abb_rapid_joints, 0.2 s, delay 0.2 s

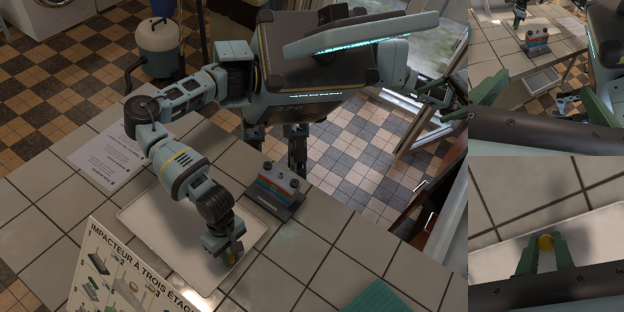R joints 131 60 -107 98 -86 63 4, 577 -325 20, 28 19 -94, 55 -83 0, 23. L joints 60 64 19 123 -40 92 -25, 316 283 286, 5 -89 -45, -100 -4 -3, 110. Torso joints 390. Base. Camera 949 -439 950, -60 15 -78, 16 98 6
T_ROB_R: MoveAbsJ [130.6,59.6,-107.5,98.1,-86.0,62.8,4.0], vmax, fine, tool0;
T_ROB_R: g_MoveTo 22.6;
T_ROB_L: MoveAbsJ [60.2,64.1,19.5,122.8,-40.1,91.6,-25.3], vmax, fine, tool0;
T_ROB_L: g_MoveTo 110.0;
Set_torso [389.9];
Set_base [0.0,0.0,0.0];

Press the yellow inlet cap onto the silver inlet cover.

T_ROB_R: MoveAbsJ [134.5,60.0,-105.4,100.5,-85.4,67.9,9.7], vmax, fine, tool0;
T_ROB_R: g_MoveTo 11.5;
T_ROB_L: MoveAbsJ [60.1,64.0,19.6,122.8,-40.1,91.7,-25.3], vmax, fine, tool0;
Set_base [0.0,0.2,0.0];
